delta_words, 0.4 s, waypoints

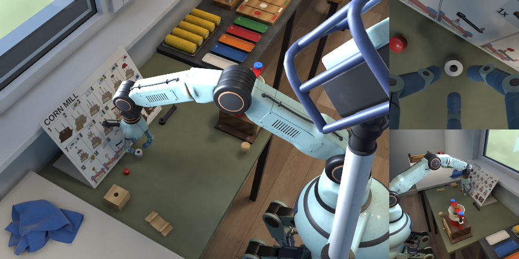R -199 1134 834, 0 100 0, 50 0 87, 34, tips 0 -25 147, 22 13 147, -21 12 146. Base. Camera 1190, 0 78 62, 100 0 0

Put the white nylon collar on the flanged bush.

R right 1 down 40 tipaway 0 open 1t500501500i499501500m500500500 B500500500
